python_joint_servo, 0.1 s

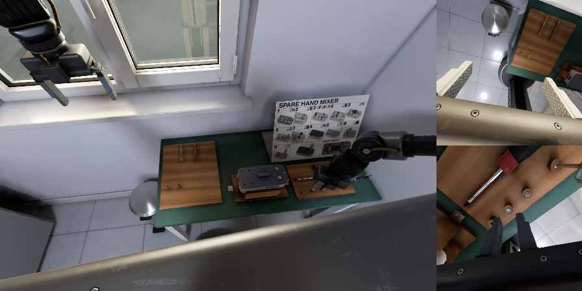R joints 62 71 -112 107 -45 -21 -29, 312 -477 78, 0 0 -100, -54 -84 0, 22. L joints 127 29 -119 100 -75 29 157, 531 252 481, 0 0 -100, 0 -100 0, 110. Torso joints 898. Base. Camera 119 -13 801, 54 -10 -84, -18 -98 0
right.servo_j([1.082, 1.242, -1.946, 1.874, -0.784, -0.374, -0.498])
right.gripper.move(0.022)
left.servo_j([2.209, 0.507, -2.084, 1.745, -1.303, 0.511, 2.733])
left.gripper.move(0.110)
torso.move(0.898)
base.move(0.000, 0.000, 0.000)

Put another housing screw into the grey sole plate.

right.servo_j([1.030, 1.201, -1.953, 1.805, -0.719, -0.368, -0.528])
left.servo_j([2.209, 0.506, -2.085, 1.743, -1.303, 0.511, 2.733])
